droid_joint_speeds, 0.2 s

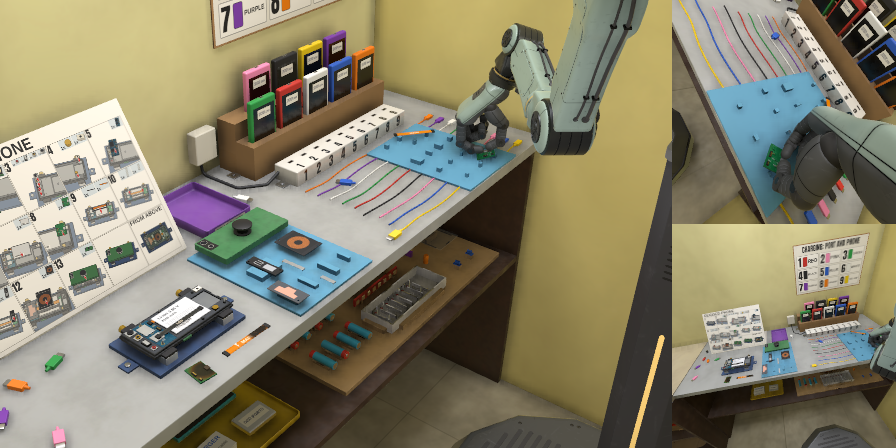R joints 53 15 87 20 -95 -75, 415 -356 13, -25 -15 -96, 88 39 -29, 0, tips 22 43 128, 25 66 130, 8 52 82, -13 48 73. Torso joints 682. Camera -282 1248 874, 48 -70 -52, -82 -57 1

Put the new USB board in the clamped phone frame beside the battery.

[0.00, 0.01, 0.09, 0.00, -0.10, 0.04, 1.00, 0.000, 0.000, 0.000, 0.000, 0.000, 0.000, -0.001, 0.000, -0.011, 0.000, 0.005, -0.005, 0.000]
